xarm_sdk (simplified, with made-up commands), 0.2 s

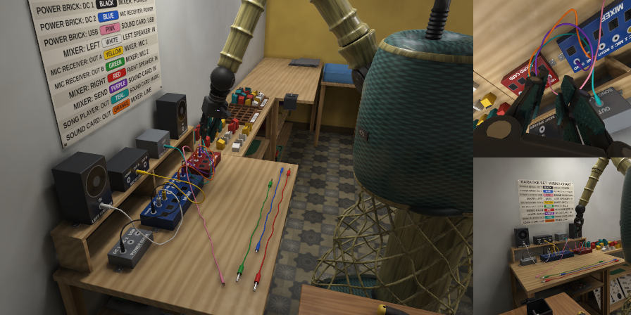R 653 -335 216, 24 -15 -96, 94 30 19, 23. Base. Camera 737 912 762, -14 -87 -46, -99 15 2
arm.set_servo_cartesian([653.2, -334.8, 216.3, 168.8, 12.3, 105.2])
arm.set_gripper_position(175)
base.move(0.0, 0.0, 0.0)

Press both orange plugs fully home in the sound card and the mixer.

arm.set_servo_cartesian([643.4, -363.9, 214.4, 171.7, 17.6, 123.4])
